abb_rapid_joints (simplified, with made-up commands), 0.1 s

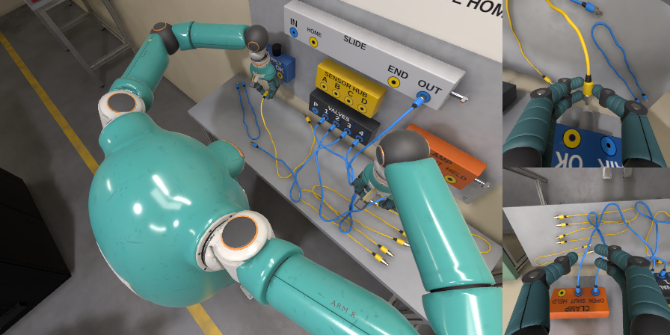R joints 95 105 -71 133 105 -84 -40, 338 -333 1053, 12 -1 -99, 0 100 -1, 24, tips 0 -21 145, 12 20 146, -12 20 146. L joints 82 59 -64 103 84 -90 -12, 484 190 944, 7 1 -100, -30 95 -1, 10, tips 0 16 145, 12 -11 146, -12 -10 146. Torso joints 474. Base. Camera 11 -368 1675, 26 44 -86, 72 -68 -13
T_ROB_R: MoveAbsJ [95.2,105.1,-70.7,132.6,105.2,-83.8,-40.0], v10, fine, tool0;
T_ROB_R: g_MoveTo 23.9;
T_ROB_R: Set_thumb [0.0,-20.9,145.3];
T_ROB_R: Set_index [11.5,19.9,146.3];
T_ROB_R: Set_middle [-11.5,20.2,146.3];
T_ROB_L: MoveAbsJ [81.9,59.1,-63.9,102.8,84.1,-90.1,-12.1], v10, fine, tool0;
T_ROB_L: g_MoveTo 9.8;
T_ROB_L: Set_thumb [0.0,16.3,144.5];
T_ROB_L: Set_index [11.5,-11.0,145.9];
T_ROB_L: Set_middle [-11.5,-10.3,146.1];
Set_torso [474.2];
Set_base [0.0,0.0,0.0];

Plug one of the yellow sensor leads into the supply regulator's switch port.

T_ROB_R: g_MoveTo 24.0;
T_ROB_R: Set_thumb [0.0,-21.2,145.4];
T_ROB_R: Set_index [11.5,19.8,146.2];
T_ROB_R: Set_middle [-11.5,20.3,146.3];
T_ROB_L: MoveAbsJ [84.6,59.7,-64.2,101.5,86.4,-90.8,-22.4], v150, fine, tool0;
T_ROB_L: g_MoveTo 0.0;
T_ROB_L: Set_thumb [0.0,-0.4,137.3];
T_ROB_L: Set_index [11.5,0.8,140.8];
T_ROB_L: Set_middle [-11.5,2.1,140.8];
Set_base [0.1,0.0,0.0];
